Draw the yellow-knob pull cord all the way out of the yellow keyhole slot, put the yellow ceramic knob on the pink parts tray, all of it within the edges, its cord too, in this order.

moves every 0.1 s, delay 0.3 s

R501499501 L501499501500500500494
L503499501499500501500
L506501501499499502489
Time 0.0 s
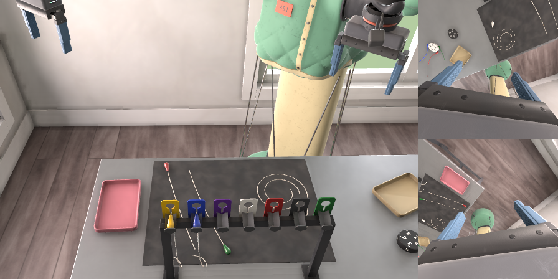C541 R411610466500600500419500559110e414571592 L588612429500600500419500559110e710531455

R501498502 L511503501498498504500
L517505499496498506494
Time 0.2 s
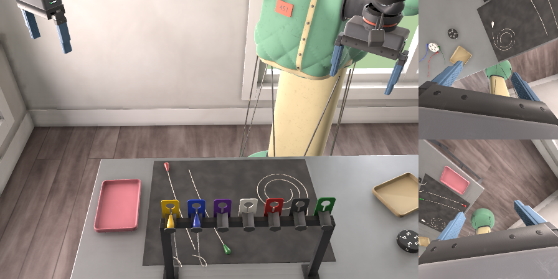C541 R411610465500600500419500559110e414571592 L588612428500600499419500559104e710531455

L524506498495498509500
L529508498494497511494
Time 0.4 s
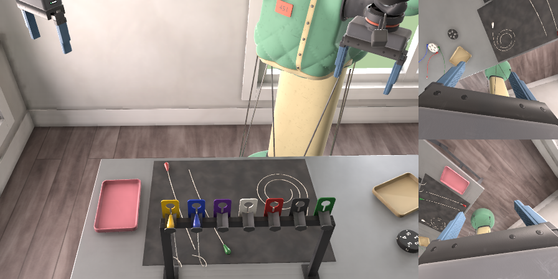C541 R411610466500600500419500559110e414571592 L590613429497600498418499558098e714534456

L528508498494496510500
L522506499495497507500
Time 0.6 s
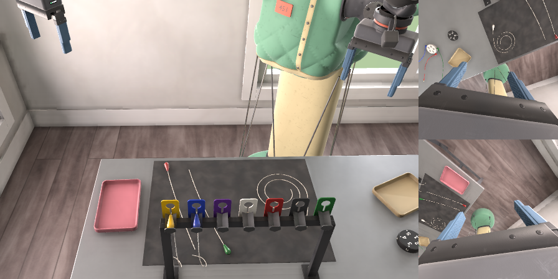C541 R411610466500600500419500559110e414571592 L594614428491599495418496557092e723542457

L516504499496498505500
R498500501 L513504500497498505500
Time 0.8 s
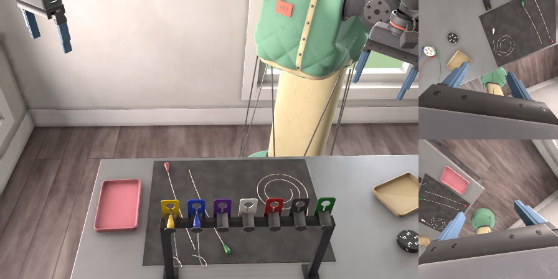C541 R412610466500600500419500559110e414571592 L601617427483598490417491555086e734555459

L514504500497498505500
L515503500497498505495
